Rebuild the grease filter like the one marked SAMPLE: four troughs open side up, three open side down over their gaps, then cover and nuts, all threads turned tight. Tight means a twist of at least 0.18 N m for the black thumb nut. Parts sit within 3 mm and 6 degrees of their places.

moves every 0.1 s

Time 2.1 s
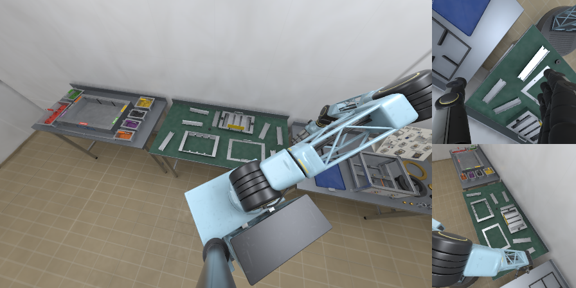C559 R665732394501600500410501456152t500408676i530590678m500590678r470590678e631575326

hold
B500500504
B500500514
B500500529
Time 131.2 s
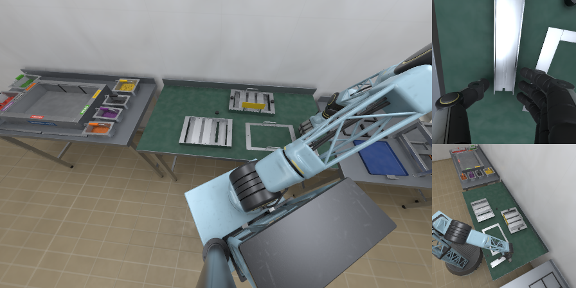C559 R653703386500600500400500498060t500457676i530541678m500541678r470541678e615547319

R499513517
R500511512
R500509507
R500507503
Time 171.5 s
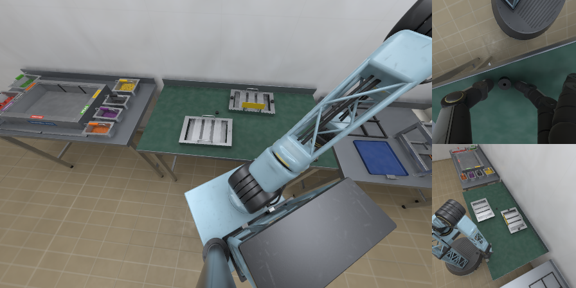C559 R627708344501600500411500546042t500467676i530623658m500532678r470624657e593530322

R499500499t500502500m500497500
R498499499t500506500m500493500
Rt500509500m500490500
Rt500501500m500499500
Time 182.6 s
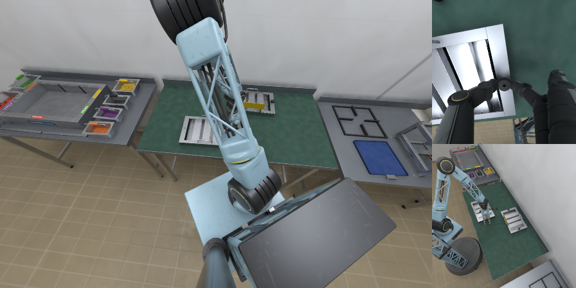C559 R520697393500600500593500462020t500478675i530602674m500521677r470599675e481531344

R499502502500553500500
R499502501500553500500
R499502501500552500500
R499502501500551500500e471518499
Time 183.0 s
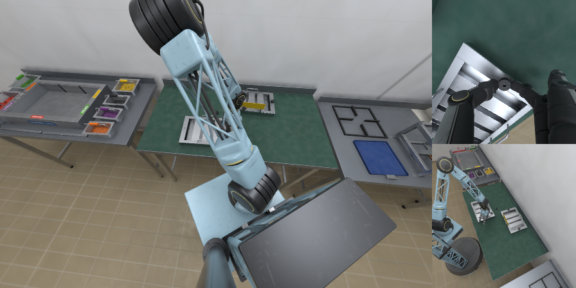C559 R520697393500600500552500415020t500478675i530602674m500521677r470599675e470536343

R499502501500550500500
R499502501500548500500
R499502501500534500500
hold
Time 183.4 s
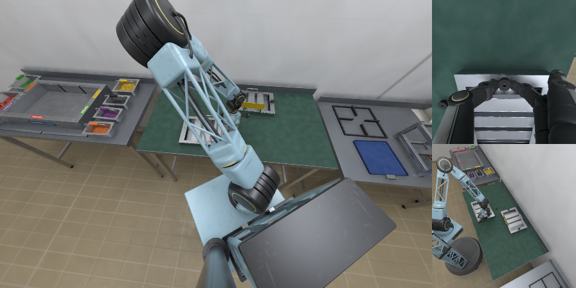C559 R520697393500600500484500401020t500478675i530602674m500521677r470599675e461542342

hold
R499502501500500500500
hold
hold
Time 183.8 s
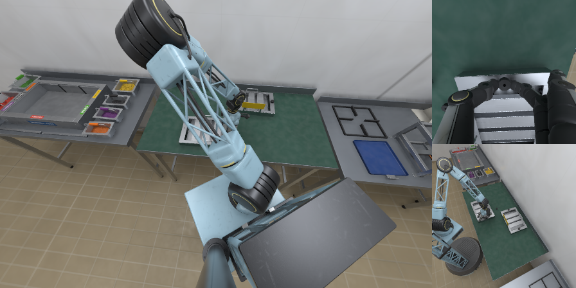C559 R520697393500600500481500402020t500478675i530602674m500522677r470599675e460543342

R499502501500499500500t500507497i500504498m500488496
R499502500500497500500t500501500i500501500m500498500
R499502500500495500500t500499500m500501500
R499502500500492500500
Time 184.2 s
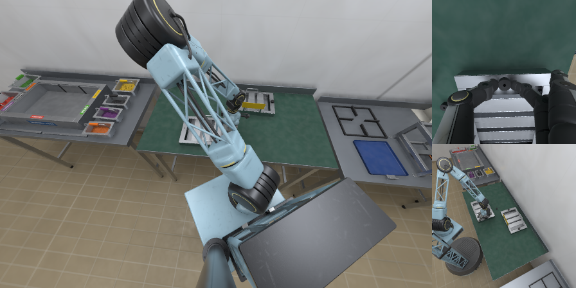C559 R520697393500600500484500401022t500477675i530603674m500523678r470599675e461542342

R499502500500487500500t500499500
R500501500500481500500t500499500m500501500
R500500500501469501500t500495500i500506497m500504500r500505497e514491501
R500500500501459501500t500492500i500513491m500506500r500514491
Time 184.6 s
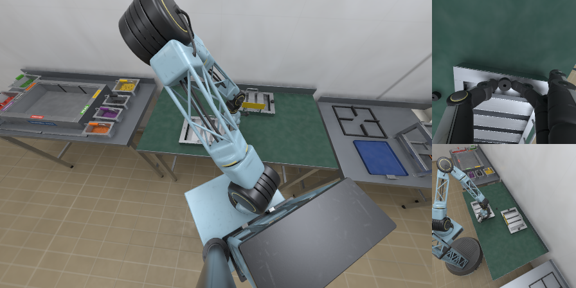C559 R520698393500600500512500401027t500475675i530602674m500525678r470600674e464540343

R500500500500452500500i500517488m500505500r500515490
R500500500500450500500i500512492r500515489
R500500500500449500500t500499500i500512491m500500501r500513490
R500500500500449500500i500508493m500499500
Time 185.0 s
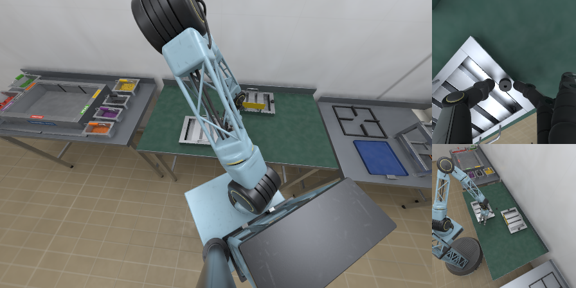C559 R520698393500600500572500430038t500469675i530618663m500529678r470618662e474534343

R500500500501449500500i500505496m500499500r500506495
R500500500501448501500i500505496
R501499499500447501500
R501499499500445500500
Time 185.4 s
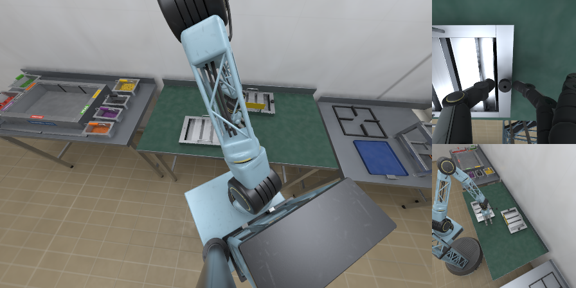C559 R520698393500600500600500496037t500469675i530623659m500529678r470624657e486529344

R499499500500444500500i500502498
R500500500500444500500
R500500500500445501500
R500500500500445501500i500503497
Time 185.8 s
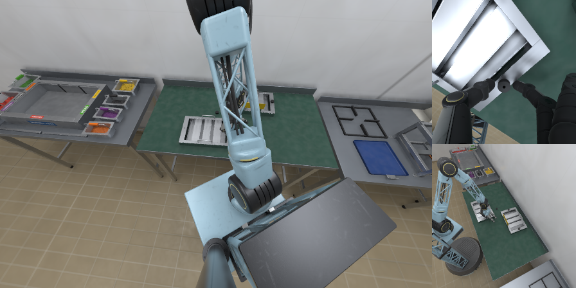C559 R520698393500600500574500567036t500469675i530623659m500529678r470624657e497525345

R500500500500444501500
R501500500500444500500
R500500500500444500500
R500499500500445501500e522497501
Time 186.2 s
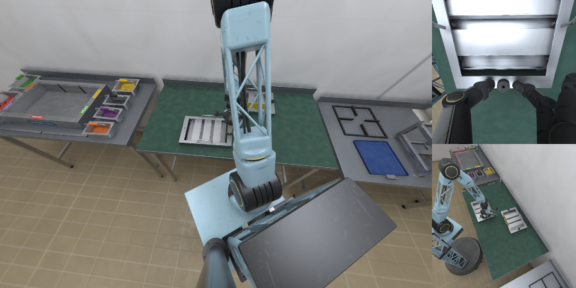C559 R520698393500600500505500600036t500469675i530622659m500528678r470624657e508523346

R500500500500445501500
R501500500500444501500
R500500499500444500500
R500500500500444500500
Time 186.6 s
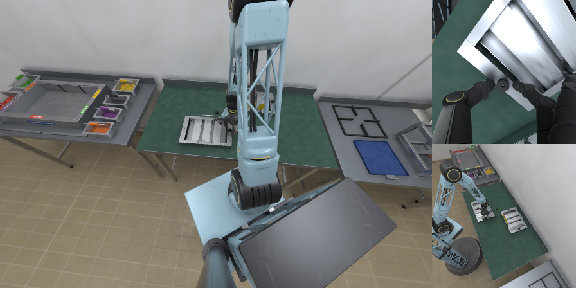C559 R520698393500600500433500574036t500469675i530622659m500528678r470624657e517522346

R500500500500445501500
R501500500500445501500
R501499500501445501500
R499500500501444500500
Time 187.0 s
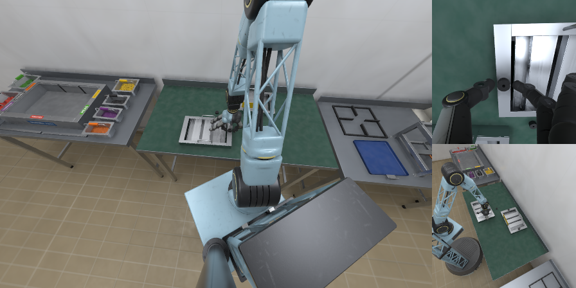C559 R520698393500600500401500515036t500469675i530622659m500528678r470624657e526522347

R500500500500444500500
R500500500500444500500
R501500500500451501500
R500500500500471501500
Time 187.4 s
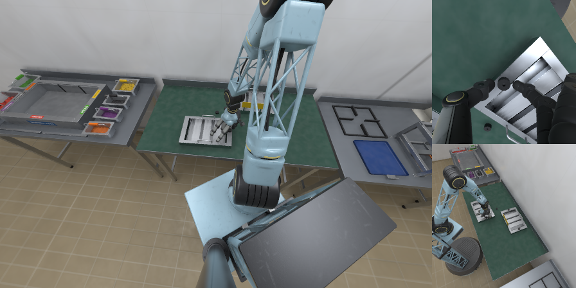C559 R519697393500600500424500435036t500469675i530622659m500528678r470624657e535523347

R500500500500490500500
R499500500500499500500
hold
hold
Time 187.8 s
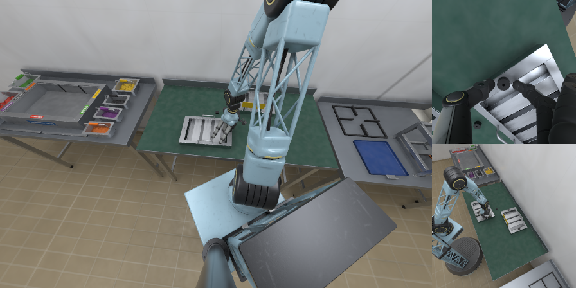C559 R520698393500600500430500428036t500469675i530622659m500528678r470624657e537523348

R501500500500501500500i500502498
Rt500503500m500496500
R500500499500502500500t500507500
R500500499500503500500t500504500m500495500
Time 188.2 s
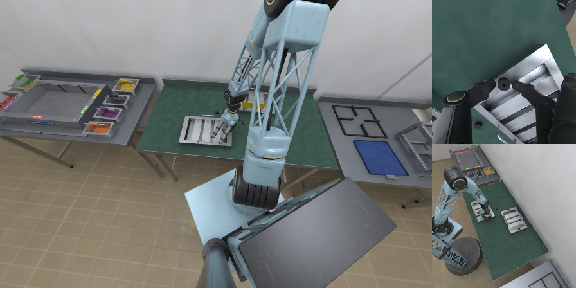C559 R520698393500600500429500429031t500471675i530621660m500526678r470624657e537523348

R500500499500508500500t500504500m500496500
R500500500500516500500t500504500m500496500
R500500500500533500500m500496500e482498499
R500500500500548500500t500501500m500496499
